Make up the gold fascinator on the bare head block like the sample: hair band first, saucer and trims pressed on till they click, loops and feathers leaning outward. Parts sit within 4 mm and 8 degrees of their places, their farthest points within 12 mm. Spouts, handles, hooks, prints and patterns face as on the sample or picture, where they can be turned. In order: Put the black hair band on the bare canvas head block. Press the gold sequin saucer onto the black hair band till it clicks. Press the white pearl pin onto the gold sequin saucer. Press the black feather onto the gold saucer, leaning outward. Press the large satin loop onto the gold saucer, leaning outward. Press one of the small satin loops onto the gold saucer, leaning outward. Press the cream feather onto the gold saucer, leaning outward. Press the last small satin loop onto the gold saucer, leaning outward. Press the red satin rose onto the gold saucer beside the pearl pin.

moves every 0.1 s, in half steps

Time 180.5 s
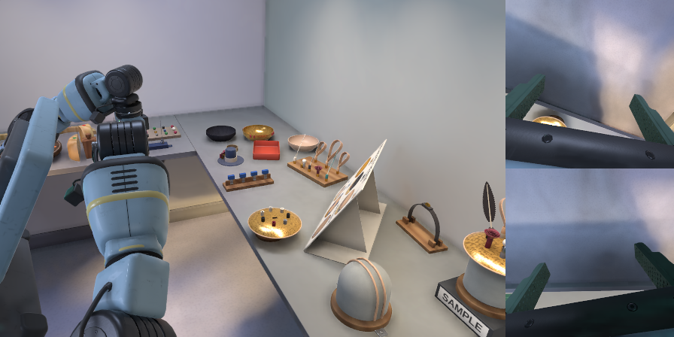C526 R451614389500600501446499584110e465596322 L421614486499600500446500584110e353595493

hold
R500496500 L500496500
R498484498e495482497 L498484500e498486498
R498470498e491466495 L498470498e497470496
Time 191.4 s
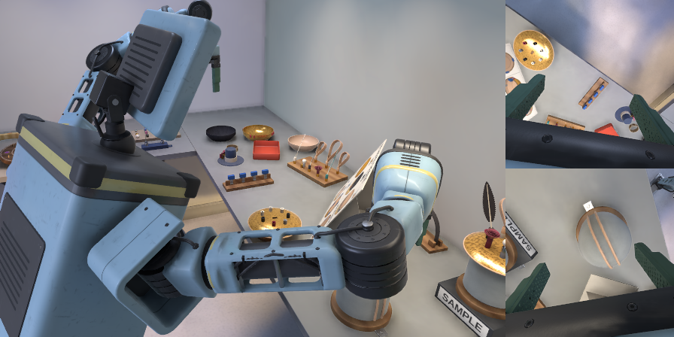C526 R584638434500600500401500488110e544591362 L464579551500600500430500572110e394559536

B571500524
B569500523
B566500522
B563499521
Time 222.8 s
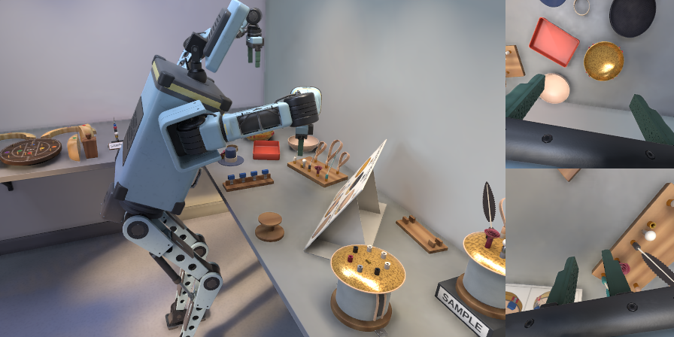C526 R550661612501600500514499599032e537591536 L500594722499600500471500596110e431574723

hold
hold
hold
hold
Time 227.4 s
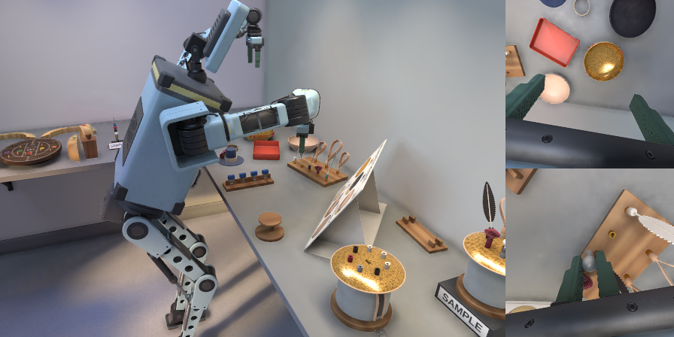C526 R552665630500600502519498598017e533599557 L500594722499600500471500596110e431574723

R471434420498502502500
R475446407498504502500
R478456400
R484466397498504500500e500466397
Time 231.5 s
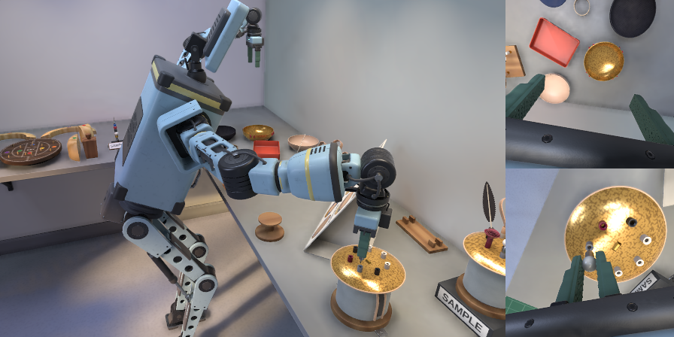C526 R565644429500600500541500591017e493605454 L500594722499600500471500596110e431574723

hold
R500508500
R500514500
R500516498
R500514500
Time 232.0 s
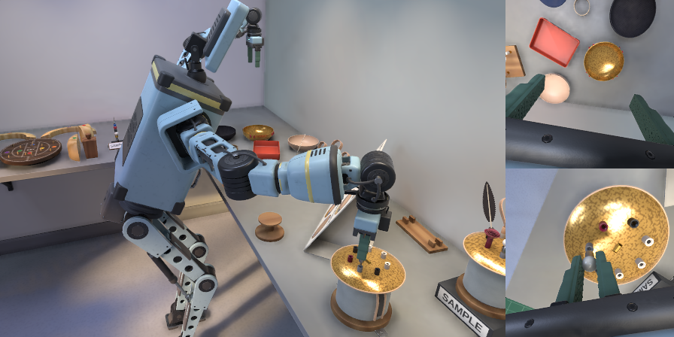C526 R565646429500600500541501591017e493606454 L500594722499600500471500596110e431574723

R498516500
R498516500
R500516500
R500516498
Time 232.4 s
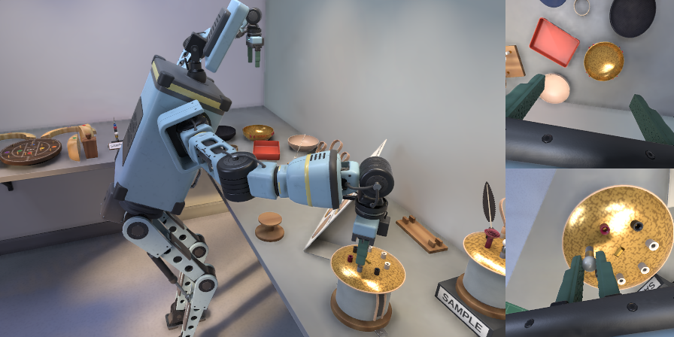C526 R564650429500600500541501591017e492607453 L500594722499600500471500596110e431574723

R498514498
R498520498
R498522498
R498524498
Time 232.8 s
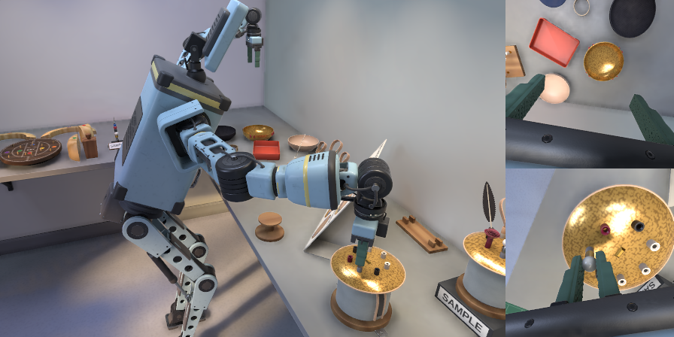C526 R564650428501600499541500591017e492607453 L500594722500600500471500596110e431574723

hold
R498524498
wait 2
R500518498
R500512500
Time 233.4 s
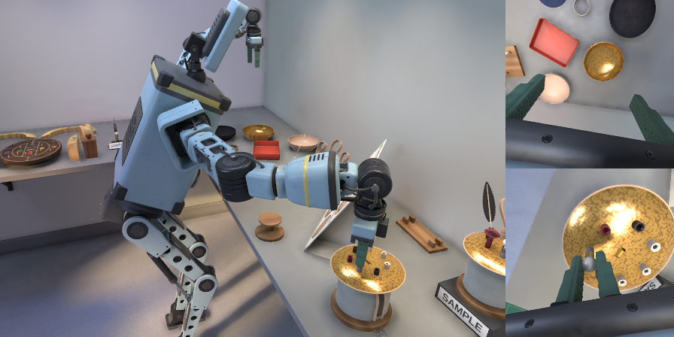C526 R564650428500600499541500591017e492607453 L500594722500600500471500596110e431574723

R500504500
R500498500
R500496502
hold
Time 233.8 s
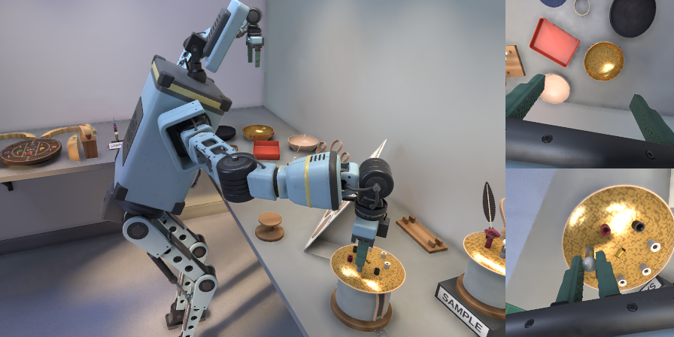C526 R564650429499600499541501591017e492607453 L500594722499600500471500596110e431574723

hold
hold
R502502500
R502504500500500500510
R500504500500500500508
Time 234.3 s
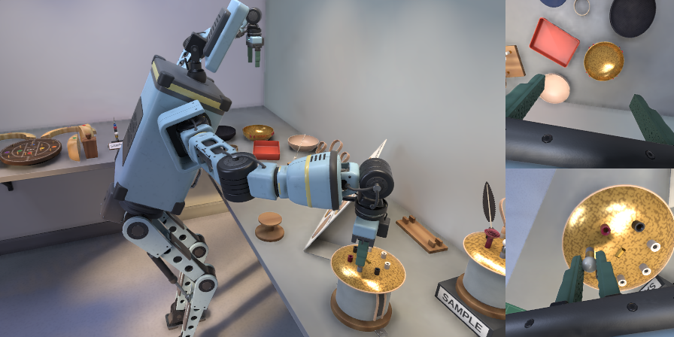C526 R564650429500600499541501591024e492607453 L500594722500600500471500596110e431574723

hold
hold
hold
hold
R504486499
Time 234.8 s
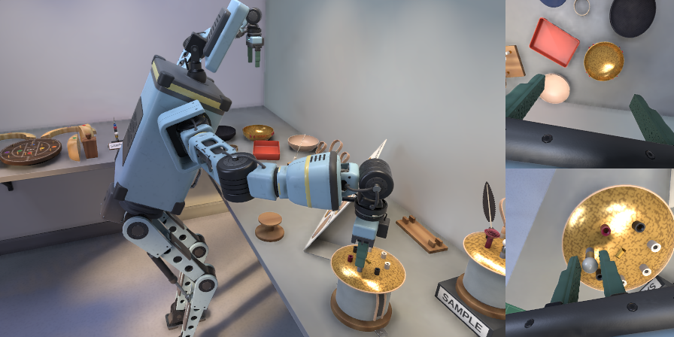C526 R564650429499600500541501591025e492607453 L500594722499600500471500596110e431574723

R510468498
R517448503
R522434513
R526428534
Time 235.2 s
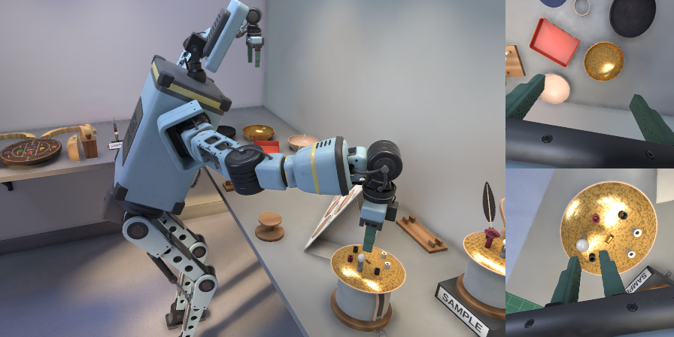C526 R568638431500600500541500591025e497604456 L500594722499600500471500596110e431574723

R527430556498500500500
R529442578
R527456593498498500500e514480514
R526466601500492500500
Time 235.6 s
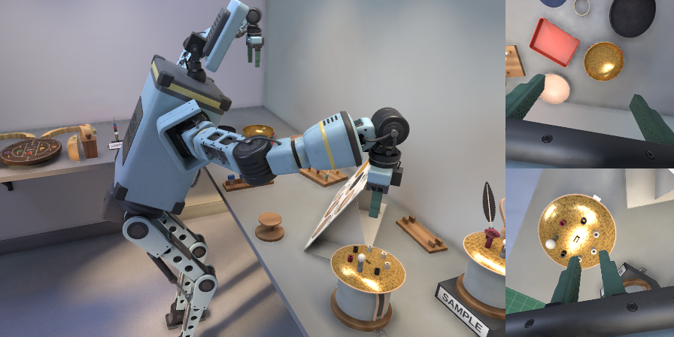C526 R574627448500600499540501592025e502599460 L500594722500600500471500596110e431574723

R523474604500488498500
R523486608500484498500
R521490608500480498500
R519492608499478496500
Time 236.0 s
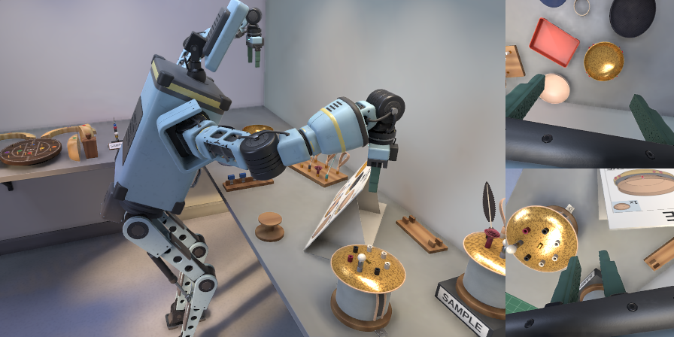C526 R580623472502600498528501596025e507597463 L500594722499600500471500596110e431573723

R517494609499478496500e522488521
R514496611501480496500e526484524
R512496612501480496500
R508498610499478496500
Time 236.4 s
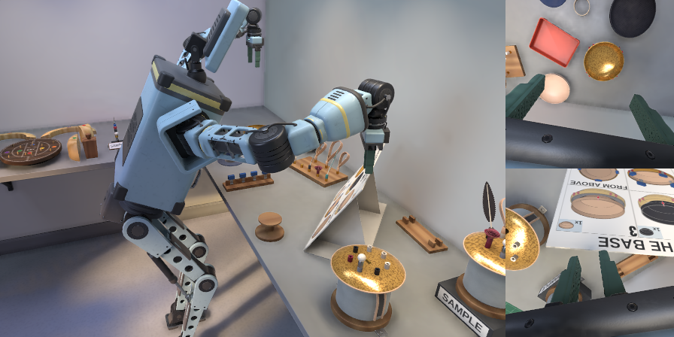C526 R583622496506600499512501599025e512595468 L500594722499600500471500596110e431574723

R506498611500478498500
R502500611502480498500
R500500611501480496500e528486536
R495502610501480496500e526482538
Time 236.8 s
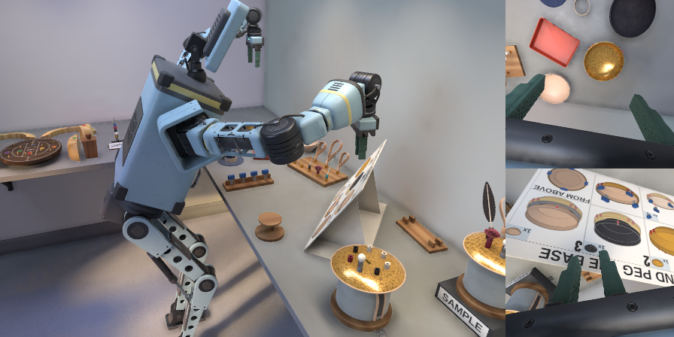C526 R583622521508600500497501600025e519593476 L500594722499600500471500596110e431574723

R491502611501478496500
R489502609501478496500
R485502610501480496500
R481504610501480496500
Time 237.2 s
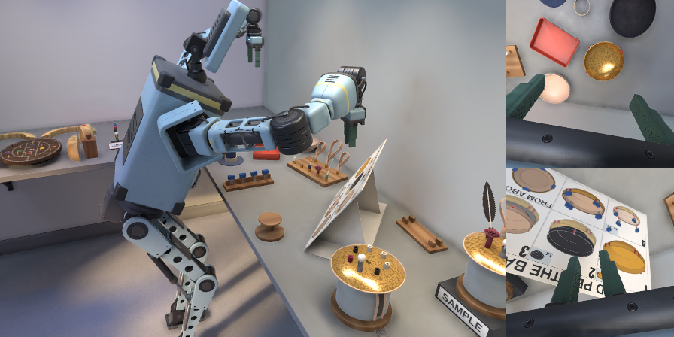C526 R580623545511599502481500598025e525590486 L500594722500600500471500596110e431574723

R479506609502480498500e527488554
R477506607502478498500e525488557
R475508607501480496500e524490559
R472514606501482496500e524496563
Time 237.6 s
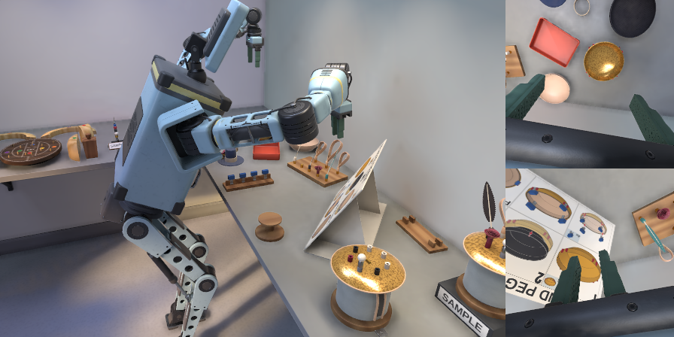C526 R575624569513599504466500594025e531588499 L500594722499600500471500596110e431574723

R472520606502486498500e523500567
R474526603502492498500e522504571
R476536601e518504572
R477542599502498500500
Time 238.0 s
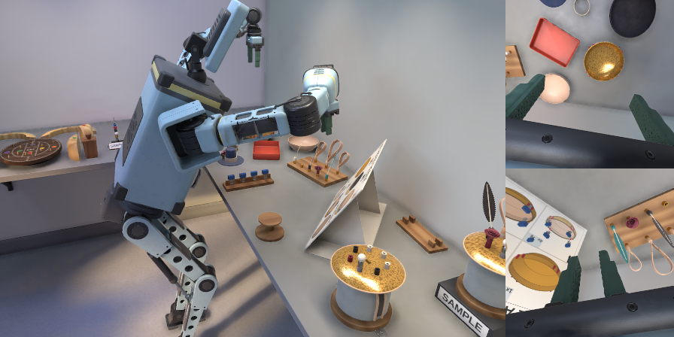C526 R569630591514599506461500592025e535589514 L500593722500600500471500596110e431574723

R479554595
R482564588
R483568584
R484576578e505532566
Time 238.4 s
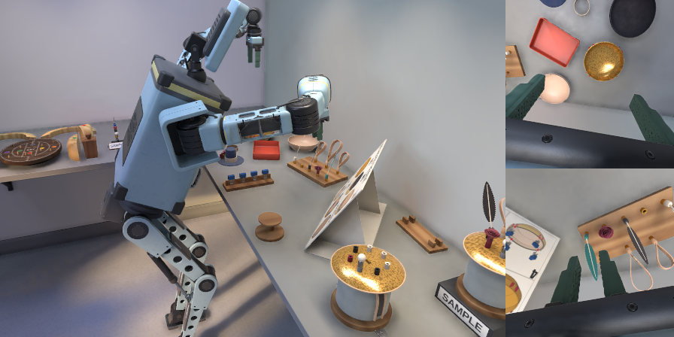C526 R565645610514599506461500592025e538594530 L500594722499600500471500596110e431574723

R485582571e502536562
R488586565e499542557
R491590560e495542559
R492594554
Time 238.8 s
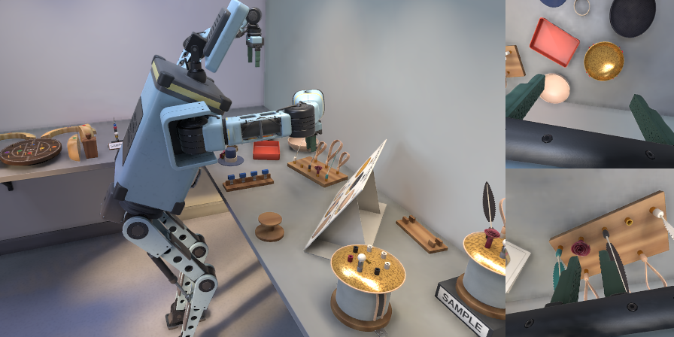C526 R562664624514599506461500592025e537603544 L500594722500600500471500596110e431574723

R495590547
R497570533
R497544521
R499520508
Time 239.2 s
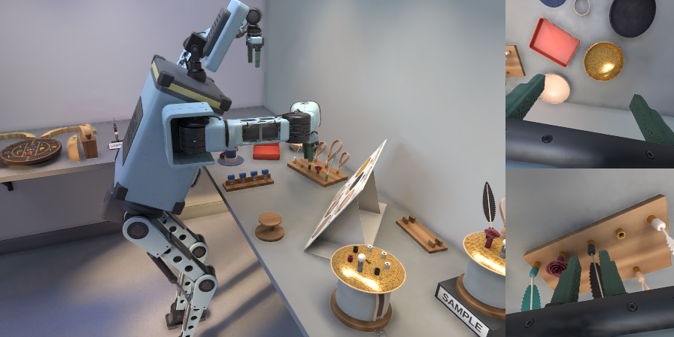C526 R561677631514599506461500592025e536612553 L500594722499600500471500596110e431574723

hold
R500500500
hold
R500502500
R502512502
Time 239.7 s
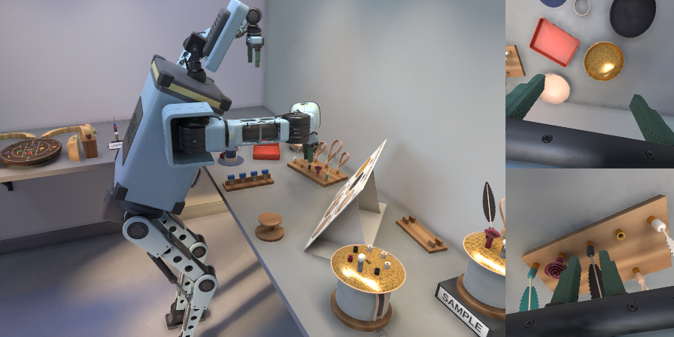C526 R561678631514599506461500592025e536612553 L500594722500600500471500596110e431574723

R502522502
R505528503
R507530503
R506530501
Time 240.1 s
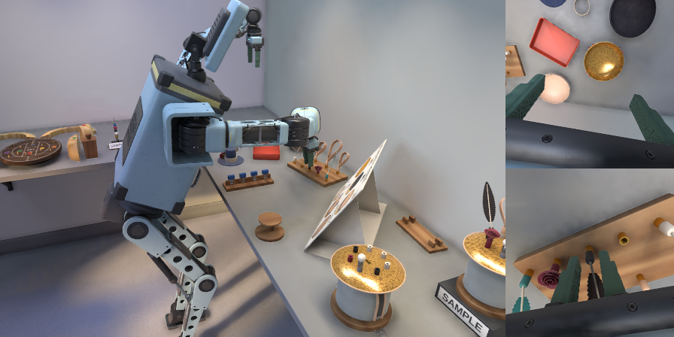C526 R562684631514599506461500592025e535616554 L500594722499600500471500596110e431574723

R504524501
R504514501
R500508502
R500504500
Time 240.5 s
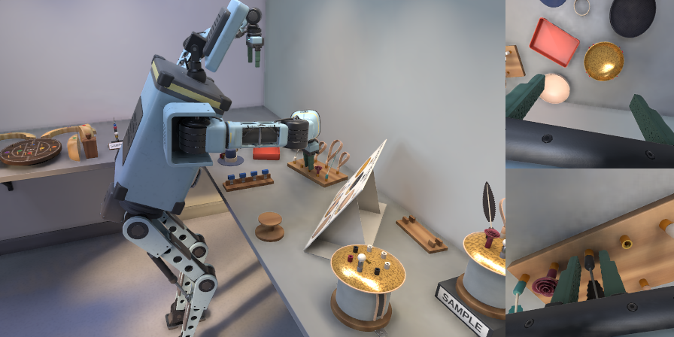C526 R563687632514599506461500592025e534618555 L500594722499600500471500596110e431574723

R500502500
R500500500500500498475
R500500500
hold
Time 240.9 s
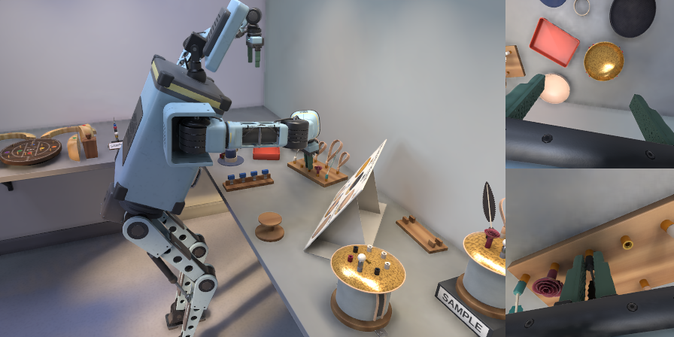C526 R563687631515599506461500592011e534618555 L500594722499600500471500596110e431574723

hold
hold
R500492500
R500484500e502484498
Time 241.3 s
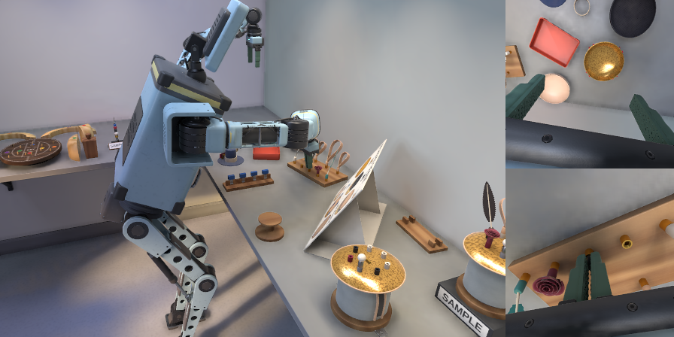C526 R563687632515599506461500592005e535618555 L500594722499600500471500596110e431574723

R500472500
R500466500
R500474500
hold
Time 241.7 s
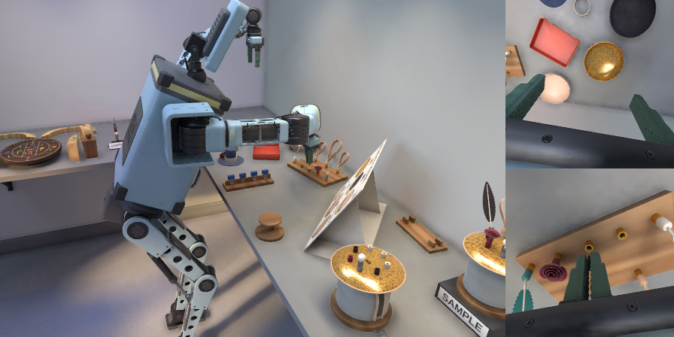C526 R563681632515599506461500592005e535614555 L500594722500600500471500596110e431574723

hold
hold
R501486494
R499468484
R499440468
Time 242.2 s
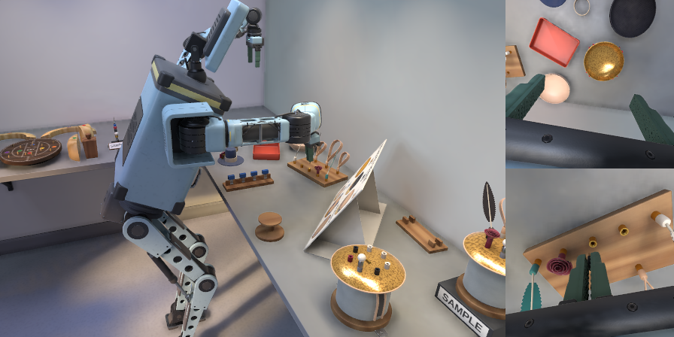C526 R563676629515599506461500592005e536612552 L500594722499600500471500596110e431574723

R497422454e512450449
R497410444500496502500
R496412436500492502500
R495420430500486500500
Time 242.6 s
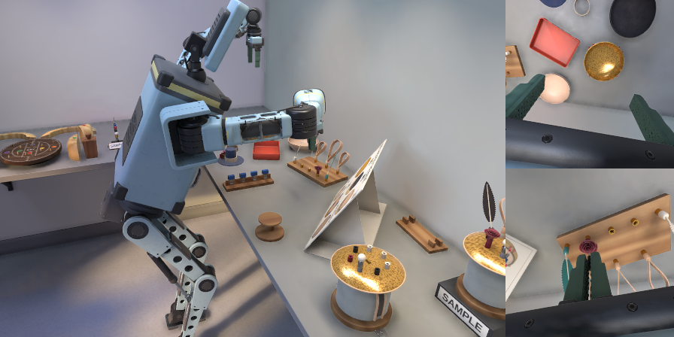C526 R562657617514599508457499590005e538602539 L500594722499600500471500596110e431573723

R496424424500480500500
R495430416498478500500
R492436412498476502500e490466411
R491446408500476502500
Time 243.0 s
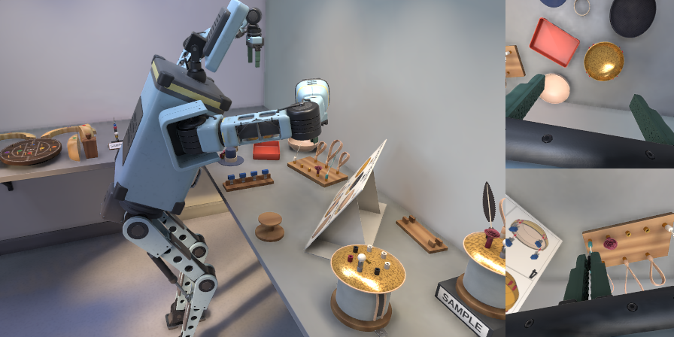C526 R561642599513599510442500582005e537594520 L500594722499600500471500596110e431574723

R492452402500476500500
R492460398500476500500
R491468396500476500500
R491474396500476500500
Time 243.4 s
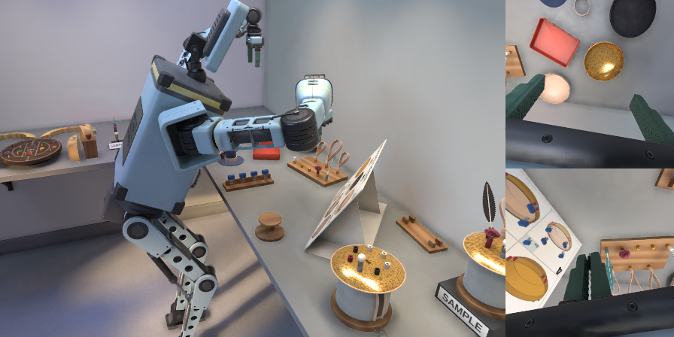C526 R559634576512598513428500570005e532593499 L500594722500600500471500596110e431574723

R491478394498474502500e457504410
R493482394498474502500e452506413
R495484393500476500500e448514417
R497490393500476500500e445516424
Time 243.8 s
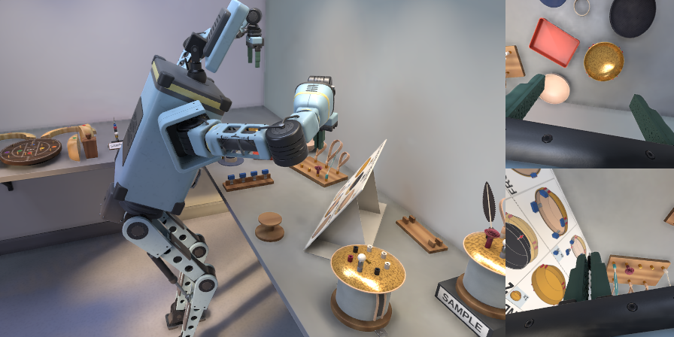C526 R558630553510598515417500555005e522596479 L500594722499600500471500596110e431574723

R499488393500476500500
R499494391500476502500
R501496392500476500500
R503500392500476500500
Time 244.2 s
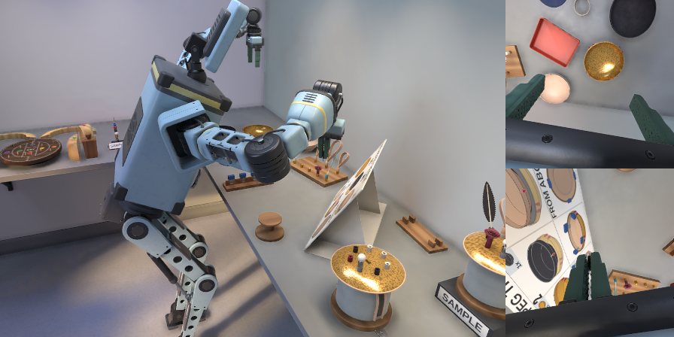C526 R558629529507598517408500539005e509600465 L500594722500600500471500596110e431574723

R503502392500476500500
R505506392500474500500
R507508394500474500500
R509510393500476500500
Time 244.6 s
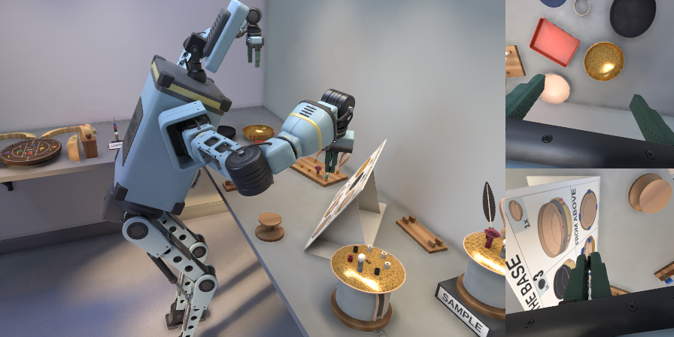C526 R559630505504598518402500522005e498604457 L500594722500600500471500596110e431574723

R511512393500476500500
R511516393500474500500
R513518393500474498500
R513522393500476500500
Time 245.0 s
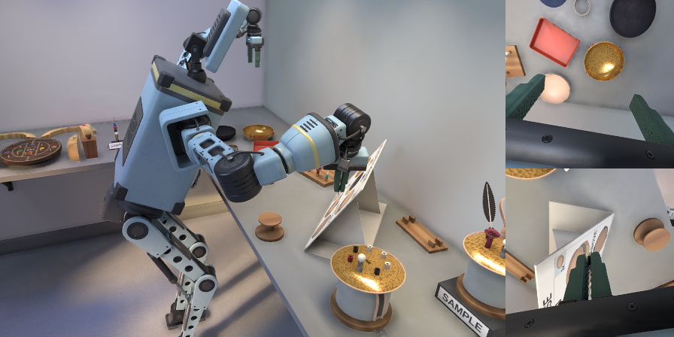C526 R562634481501598519400500503005e492607453 L500594722500600500471500596110e431574723

R513524395500476500500
R514528397500476500500
R514532398500480498500
R517540404498484498500
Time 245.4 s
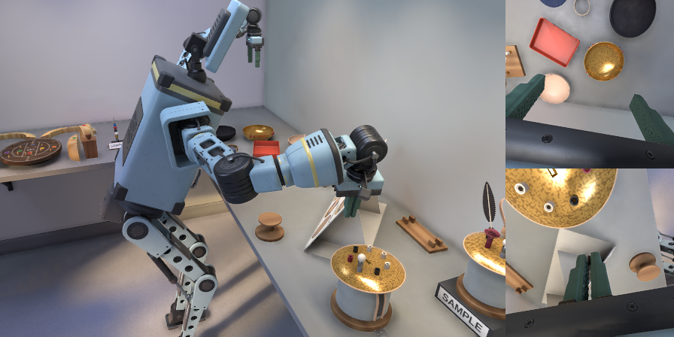C526 R564640458497598519401500487005e491607453 L500594722500600500471500596110e431574723

R519544414498490498500
R515540439e513498506
R510530462500498500500e509496503
R505516483
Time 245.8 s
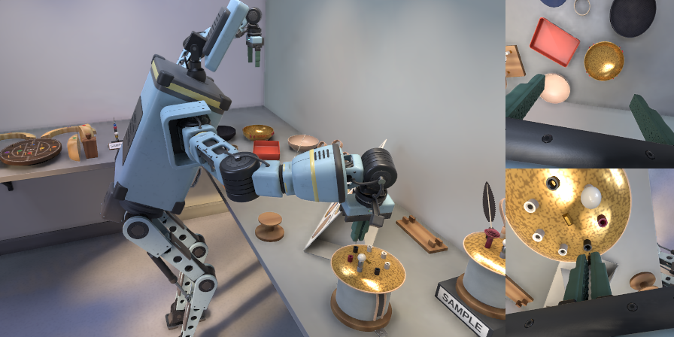C526 R566648446496598519401499484005e494607454 L500594722500600500471500596110e431573723

hold
hold
hold
hold
R500506502498500498500
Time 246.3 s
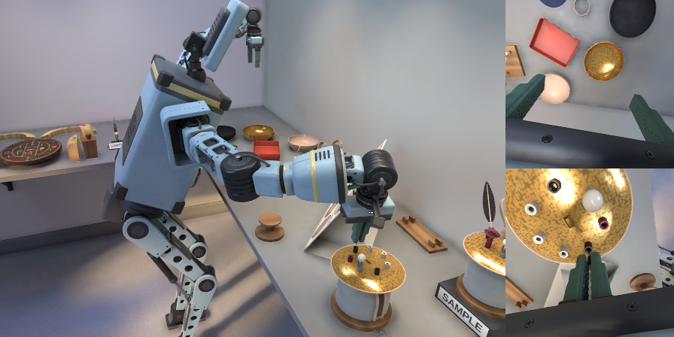C526 R566648446496598518401500484005e494607454 L500594722499600500471500596110e431573723

R500514502
R500516502
R500514500
R500514500
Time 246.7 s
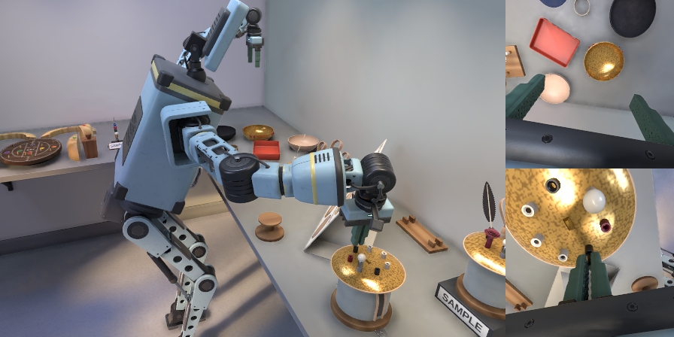C526 R566651447497598517401500484005e493608454 L500594722499600500471500596110e431573723

R500516500
R500518500
R498520500
R498522500
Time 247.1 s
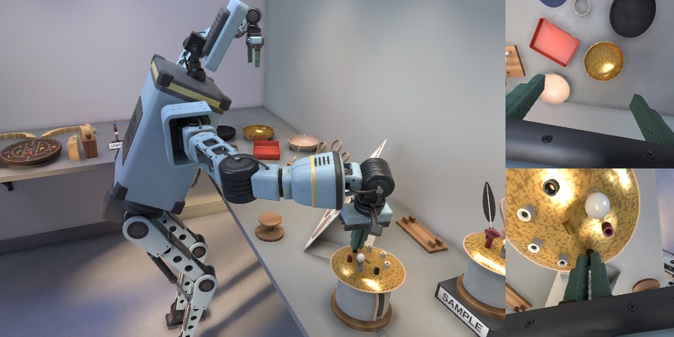C526 R566654447498598517401501484006e493608454 L500594722500600500471500596110e431573723

R498528498
R498534498
R496536499
R498536498
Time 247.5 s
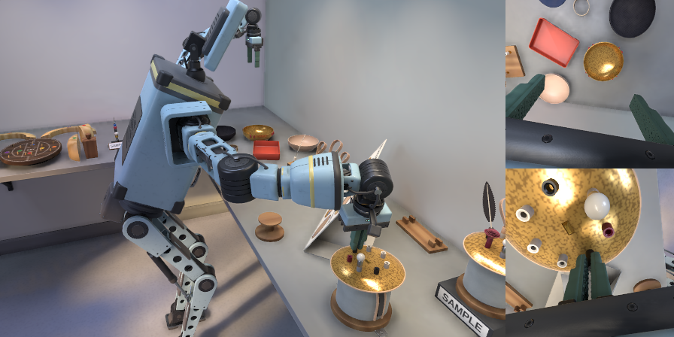C526 R566654447499598518401502484006e493608453 L499594722500600500471500596110e431573723

hold
hold
R498526498
R498514498
R500506498
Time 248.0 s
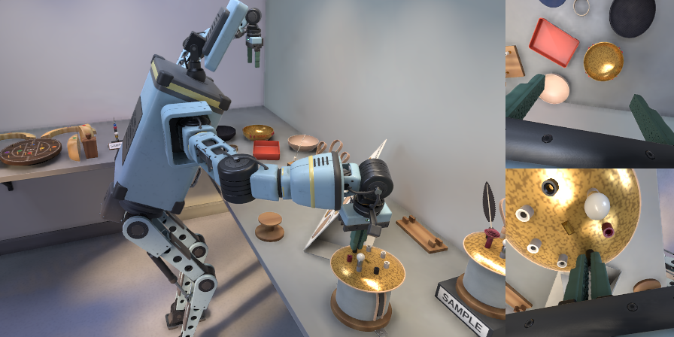C526 R566654447498598518401501484005e493609454 L500594722499600500471500596110e431573723

R500498498
R500496498
hold
hold
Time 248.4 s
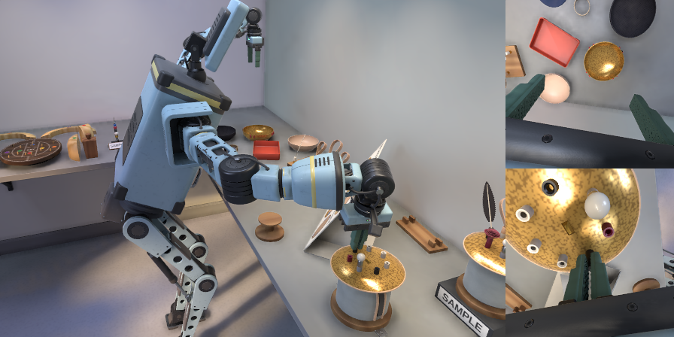C526 R566654447497598518401500484005e493608454 L500594722500600500471500596110e431573723

hold
R500500500
R502504500500500500514
hold
R500502500
hold
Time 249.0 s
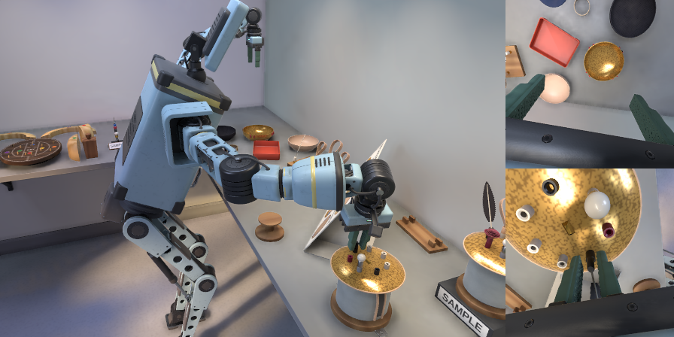C526 R567654447497598518401500484019e493608454 L500594722500600500471500596110e431573723

hold
hold
R501486496
R502470489
R505452483
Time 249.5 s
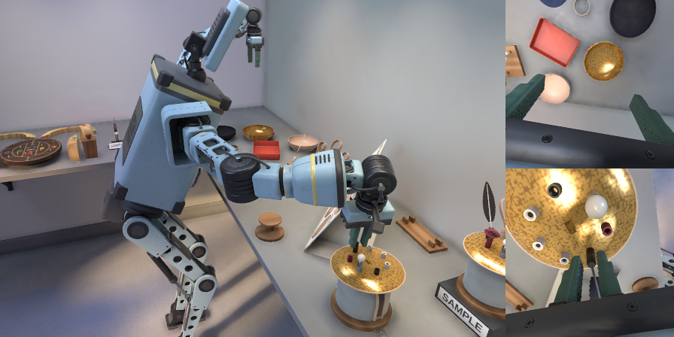C526 R567650445497598518401500484019e494608454 L500594722499600500471500596110e431573723

R510436484
R518426497
R527424518
R536432545498502500500
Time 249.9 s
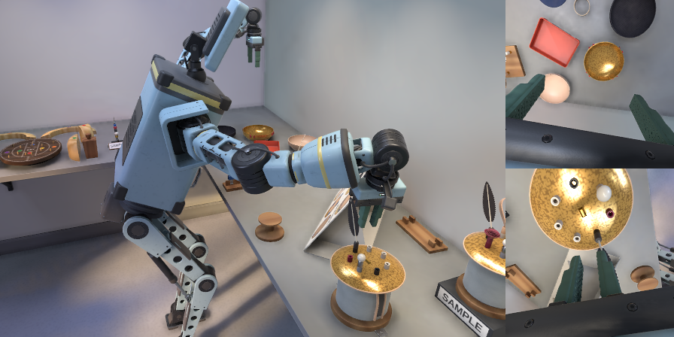C526 R571634447497598518401500484019e502604459 L500594722499600500471500596110e431573723

R541442568498504500500
R544456586500508500500
R546468596504510499500
R547480602504514501500e536486533
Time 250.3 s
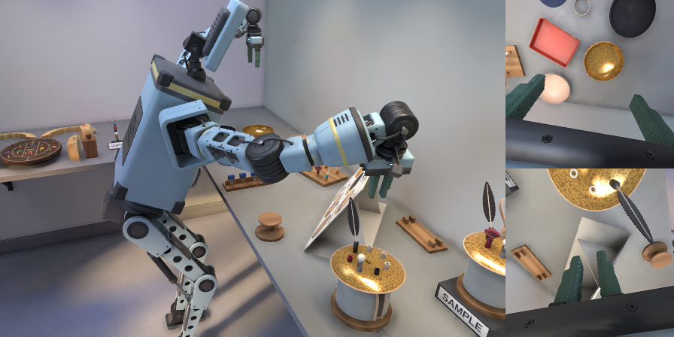C526 R581626466498598520400500490019e510601466 L500594722499600500471500596110e431573723

R547486602504516501500e536488533
R545490604506514499500e534492535
R545494604506514499500e537496539
R541492607504514499500e537494541
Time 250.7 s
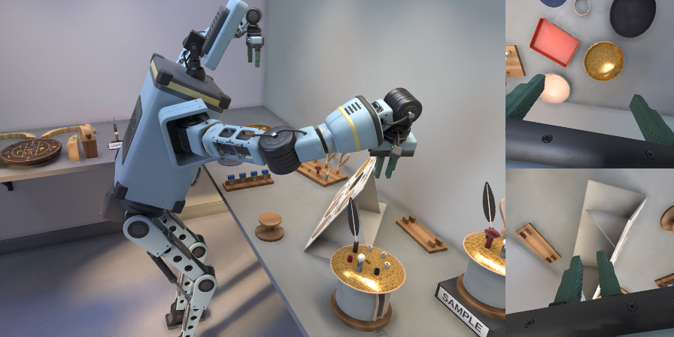C526 R591623489501597523400500502019e518598474 L500594722500600500471500596110e430573723

R539494607504516501500e536496545
R536494608506516499500e533496543
R532492608506514499500
R526494609504514499500
